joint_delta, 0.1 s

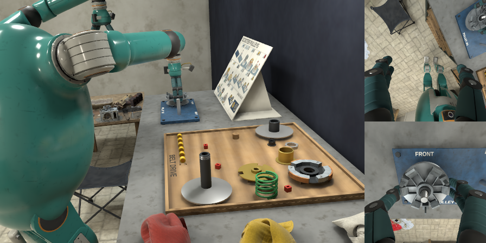R joints 96 26 -76 42 -90 85 -2, 628 -98 53, 1 0 -100, -80 -60 -1, 91, tips 0 -56 146, 12 53 147, -12 52 147. L joints 107 55 -61 87 -77 108 -30, 489 148 283, 0 0 -100, 0 -100 0, 126, tips 0 75 145, 12 -74 147, -12 -74 147. Torso joints 468. Base. Camera -552 -873 441, 79 51 -34, 52 -85 -7

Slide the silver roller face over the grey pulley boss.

R496499499499499495499485t500538495i500469497m500470497 B500500500
